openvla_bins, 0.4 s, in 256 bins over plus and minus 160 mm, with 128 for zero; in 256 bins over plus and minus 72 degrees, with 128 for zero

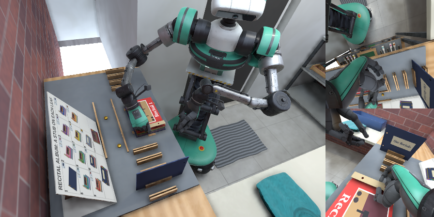R -74 93 1002, 23 53 82, 38 73 -57, 9, tips 17 29 107, 18 62 108, 6 45 65, -10 43 57, -21 41 53. L 82 90 921, -69 71 -10, -22 -34 -91, 12, tips 15 -34 124, 23 -60 125, 6 -60 125, -10 -41 66, -21 -39 60. Base. Camera 868, 11 -66 -74

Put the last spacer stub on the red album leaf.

127 132 132 128 128 128 0 128 128 128 128 128 128 128 128 128 128 128 128 128 128 128 128 128 128 128 128 128 32 128 128 128 128 128 128 128 128 128 128 128 128 128 128 128 128 128 128
